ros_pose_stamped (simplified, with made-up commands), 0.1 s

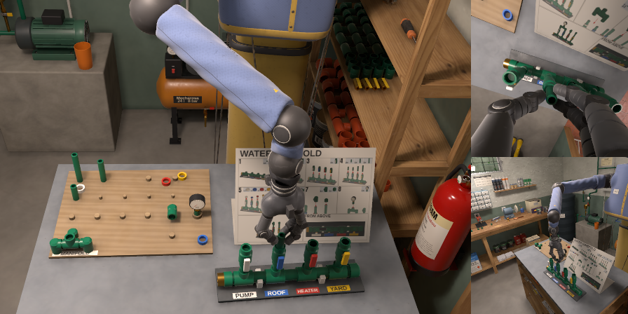R 886 53 1033, 1 6 -100, -43 90 5, 12, tips 0 -18 177, 15 16 177, -15 17 178. Base. Camera 1747 -44 2092, -73 -3 -68, -8 100 5
pose: {position: {x: 0.8858, y: 0.0534, z: 1.0329}, orientation: {x: -0.222, y: 0.975, z: 0.030, w: 0.010}}
gripper: {position: 0.0119}
thumb: {thumb_x: 0.0000, thumb_y: -0.0181, thumb_z: 0.1767}
index: {index_x: 0.0152, index_y: 0.0160, index_z: 0.1774}
middle: {middle_x: -0.0152, middle_y: 0.0166, middle_z: 0.1782}
base: {forward: 0.0000, left: 0.0000, turn_left: 0.000}

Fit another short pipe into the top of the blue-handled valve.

pose: {position: {x: 0.8864, y: 0.0528, z: 1.0403}, orientation: {x: -0.222, y: 0.975, z: 0.030, w: 0.010}}
gripper: {position: 0.0244}
thumb: {thumb_x: 0.0000, thumb_y: -0.0261, thumb_z: 0.1767}
index: {index_x: 0.0152, index_y: 0.0250, index_z: 0.1774}
middle: {middle_x: -0.0152, middle_y: 0.0256, middle_z: 0.1782}
